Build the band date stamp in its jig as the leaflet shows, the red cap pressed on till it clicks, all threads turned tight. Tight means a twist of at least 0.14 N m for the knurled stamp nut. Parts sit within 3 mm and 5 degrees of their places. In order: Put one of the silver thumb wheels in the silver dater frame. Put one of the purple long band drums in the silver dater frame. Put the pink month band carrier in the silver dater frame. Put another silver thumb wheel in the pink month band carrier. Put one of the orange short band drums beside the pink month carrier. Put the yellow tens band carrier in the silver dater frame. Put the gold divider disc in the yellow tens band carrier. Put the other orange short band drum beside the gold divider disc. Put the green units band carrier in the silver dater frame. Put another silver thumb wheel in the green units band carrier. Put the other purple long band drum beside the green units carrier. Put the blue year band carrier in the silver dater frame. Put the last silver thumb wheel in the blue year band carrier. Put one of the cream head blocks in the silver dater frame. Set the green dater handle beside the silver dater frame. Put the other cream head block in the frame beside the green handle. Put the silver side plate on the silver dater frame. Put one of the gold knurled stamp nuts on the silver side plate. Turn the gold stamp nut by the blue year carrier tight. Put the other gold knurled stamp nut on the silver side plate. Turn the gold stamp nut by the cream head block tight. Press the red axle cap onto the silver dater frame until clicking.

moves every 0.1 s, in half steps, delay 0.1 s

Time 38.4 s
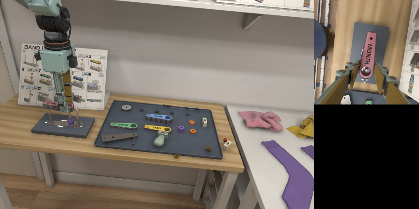C531 R416626459500600500506500600041e409456379

hold
hold
hold
R498500502
R498500502500500498500
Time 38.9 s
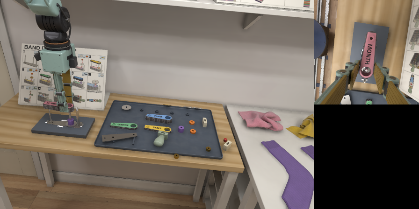C531 R416626460500600500507500600041e410456379

R498500500
hold
R500500498502500498500
hold
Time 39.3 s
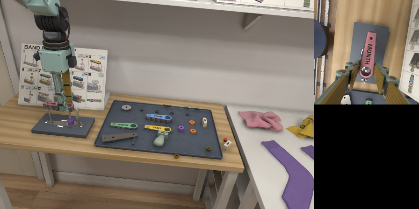C531 R416626460502600500507500600041e409456379

hold
R502500500
R502500502500500498500
R500500502
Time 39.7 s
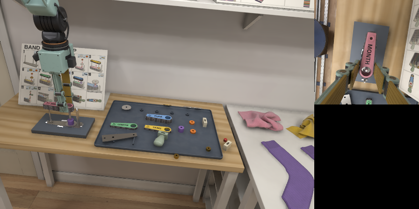C531 R416626460502600500507499600041e408456378

hold
R498500500500500498500
hold
hold
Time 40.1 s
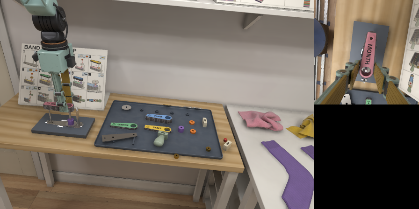C531 R416627460504600500507500600041e408456379

hold
hold
R502508498
R500522498
R500542500
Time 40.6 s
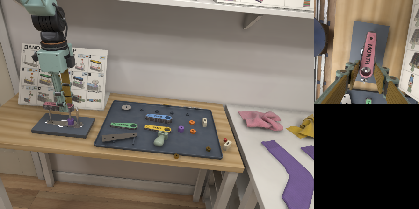C531 R416628459504600500507500600041e408457380

R500556502
R500562500
R500556500
R500540500
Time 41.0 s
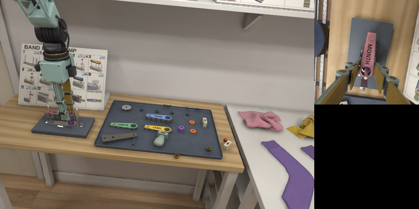C531 R416640460504600499507500600041e408463389

R500522500
R500508500
hold
hold
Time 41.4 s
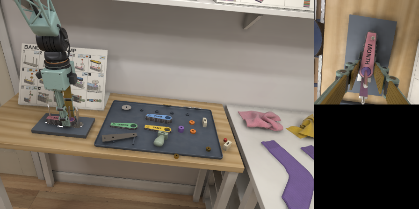C531 R416644460504600500507500600041e408464391

R500502500500500500519
hold
hold
hold
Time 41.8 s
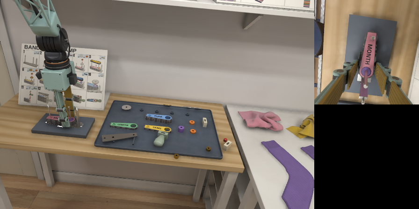C531 R416645460504600500507500600061e409464391

hold
hold
R506498499500502500500
R518496497
R540494495500506502500
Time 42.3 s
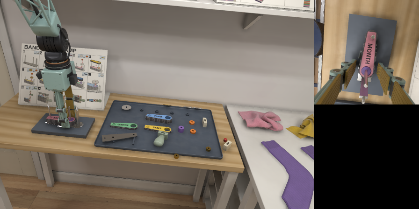C531 R416644460504600500508500600061e409464391

R564494493502514502500
R585494497505522503500
R598496505505528505500
R603496523505532505500
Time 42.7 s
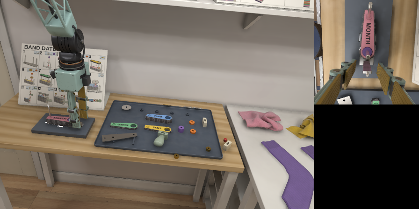C531 R434643459501600502523498597061e421463388

R597496542505534505500
R585496558503536506500
R578498572503536506500
R569496579505536505500
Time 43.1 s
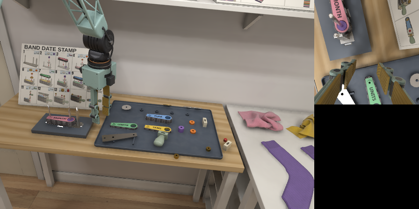C531 R454642471495600505548498588061e434469392

R563496584505536505500
R560498587505534505500
R558500587505530505500
R552500578507524503500
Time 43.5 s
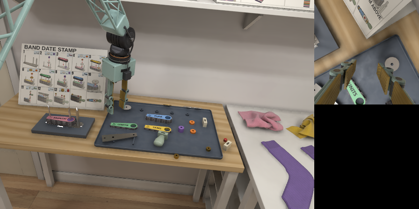C531 R467641489491599507569501573061e443479400

R542502564506518501500
R528502546506512501500
R519504529
R509504519504502499500
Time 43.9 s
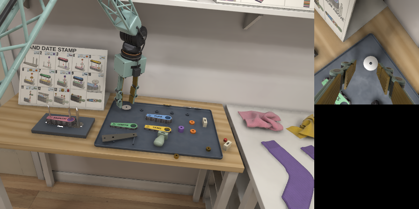C531 R474642499490599509575501566061e447484405

R504504510
R501504504
hold
hold
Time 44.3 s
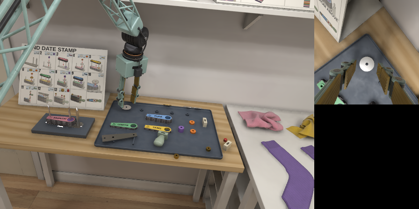C531 R475642501490599510576501565061e448486406

R498506502
R498514502
R499524504
R499526504
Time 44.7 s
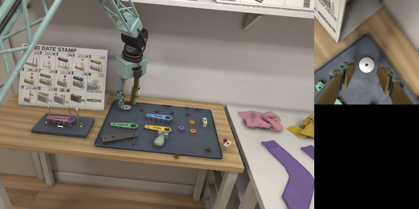C531 R475644501491599510576500565061e448487407

R499522504
R498514500
R498508500
hold
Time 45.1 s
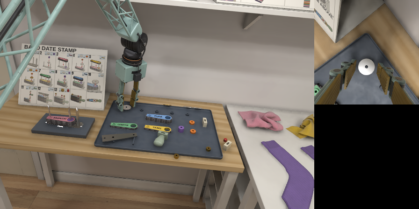C531 R474649502491599510576500565061e449489409

hold
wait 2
R500500500500500500475
hold
hold
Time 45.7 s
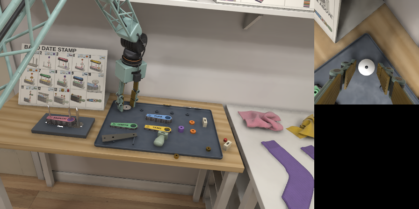C531 R474649502491599511576500565054e449489409

hold
hold
hold
R500498500
R502488498
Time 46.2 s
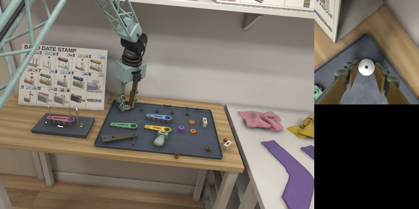C531 R474649502491599511576500565045e449489409

R501478496
R495472485500498500500
R485468472500494498500
R471462452500488498500
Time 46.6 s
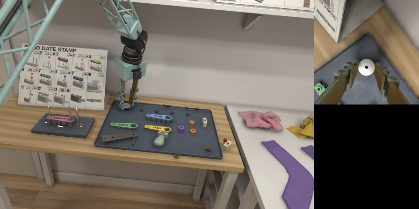C531 R474644500491599511575500566045e447484405

R460460436498482500500
R454458425496478501500
R452458421494474501500
R449458420494470501500
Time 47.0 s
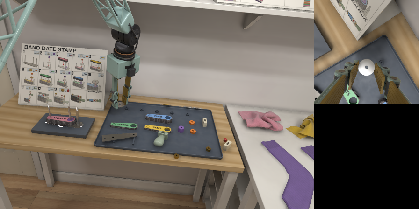C531 R465635486491599511565497576045e440471393

R450460421494466501500
R446460422494464501500
R440460425494466503500
R433462429494466503500
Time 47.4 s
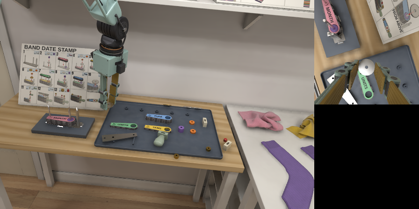C531 R455628471490599508547497588045e435462383

R428464437494466503500
R423472455494470503500
R420480473494474503500
R418492496494476503500
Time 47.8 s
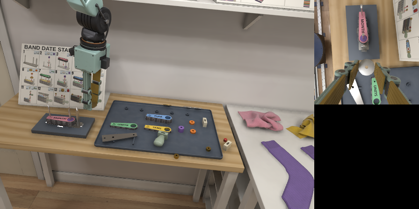C531 R438619457489599505522498597045e424453371

R421500512497480505500
R432506516499486504500
R447508513501490504500
R465512510501494504500
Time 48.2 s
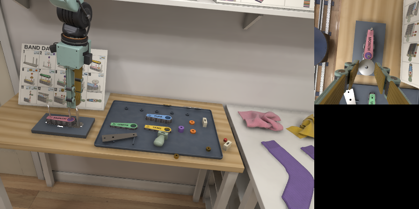C531 R424619458488599501511500599045e418453373

R481512505
R490508504
R496504501
hold
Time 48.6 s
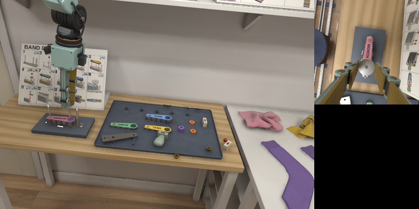C531 R418621459486599501508500600045e416455376

R500502500
hold
hold
hold
R500504500
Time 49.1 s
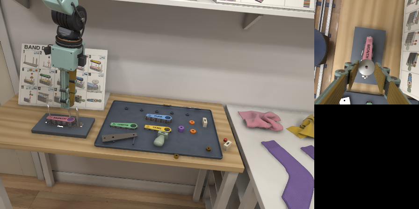C531 R418622459486599501508500600045e416455376

R500510500500498500500
R500512502
R500510500
R500510500
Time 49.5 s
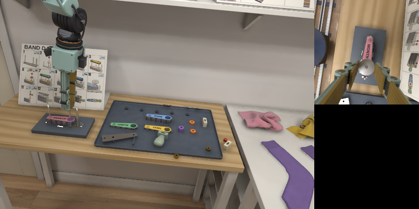C531 R418624460486599501507500600045e417456377

R500510500
R500508500
hold
R500500500
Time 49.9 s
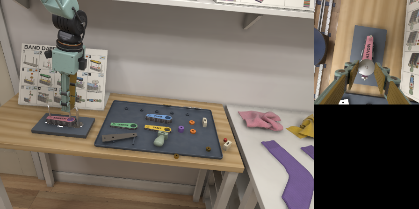C531 R419625460486599501507500600045e417456378

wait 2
R500506500
R500516500
R500534500
R500550500
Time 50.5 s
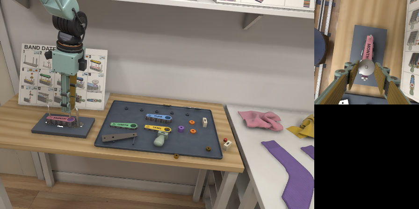C531 R418627460486599501507500600045e417457379

R500554502
R500550500
R500536500
R500524500
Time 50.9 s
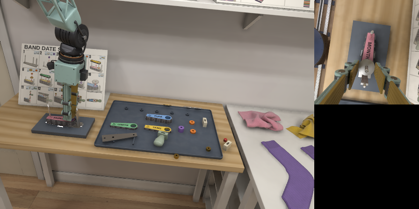C531 R418638460486599500507501600045e418462387

R500510498
hold
R500502500
hold
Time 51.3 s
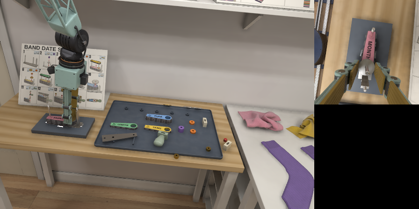C531 R419641459486599501507500600045e419463388

R500502502500500500510
R500502500500500500509
hold
hold
